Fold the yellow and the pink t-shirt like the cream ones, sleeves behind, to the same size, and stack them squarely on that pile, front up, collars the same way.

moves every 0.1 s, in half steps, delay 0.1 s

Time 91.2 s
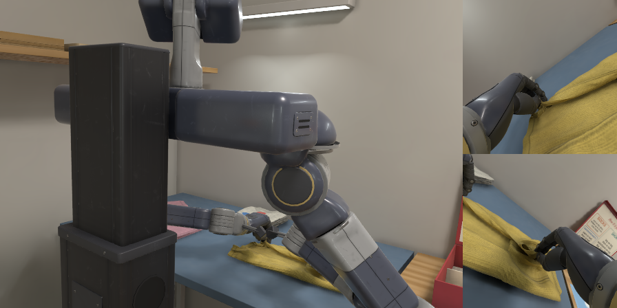C509 R570616497528589536554455571000t513550620i522557626m505557626r488549622l472551609e576594389 L533619547534583544449556434000t515439615i523451623m504453622r488451622l473449609e423592519

R496504494 L498502498
R498500496500500498500
hold
hold
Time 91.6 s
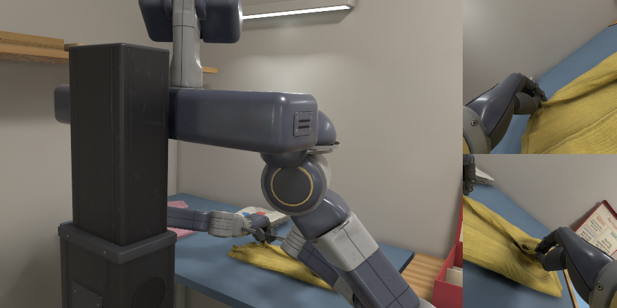C509 R569616496529589536554454571000t513550620i522557626m505557626r488549622l472551609e576594389 L533619547534583545449556435000t515439615i523451623m504453622r488451622l473449609e423592518

hold
R498500498 L500498502
L504498504498500502500
R498498496 L506498508496500502500
R498498496502500502500 L506498510496500502500
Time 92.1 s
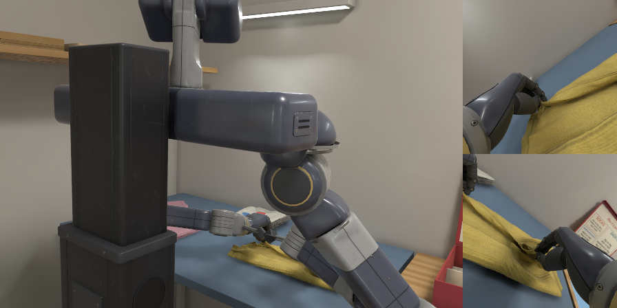C509 R569616496529589536554454571000t513550620i522557626m505557626r488549622l472551609e576594389 L534619548533584543449554433000t515439615i523451623m504453621r488451622l473449609e424591519

R496498496 L506498510496498504500
L506496508496498504500
R498500496 L506496508
R498500496 L504498506498500502500
